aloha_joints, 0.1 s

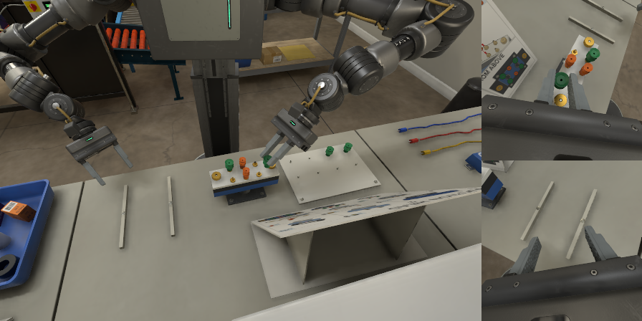R joints 29 65 -49 127 -35 -22 -107, 470 -250 915, 53 55 -65, 71 -71 -1, 72. L joints 82 59 -100 129 -30 -16 -94, 476 174 975, 37 -63 -68, -86 -51 0, 21. Torso joints 765. Camera 867 91 1429, -64 2 -76, 2 100 0
[1.436, 1.036, -1.748, 2.250, -0.529, -0.276, -1.641, 0.19, 0.507, 1.142, -0.851, 2.219, -0.608, -0.391, -1.862, 0.66, 0.765]

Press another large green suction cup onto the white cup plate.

[1.410, 0.981, -1.761, 2.209, -0.493, -0.273, -1.680, 0.00, 0.506, 1.142, -0.851, 2.221, -0.608, -0.394, -1.861, 0.66, 0.765]
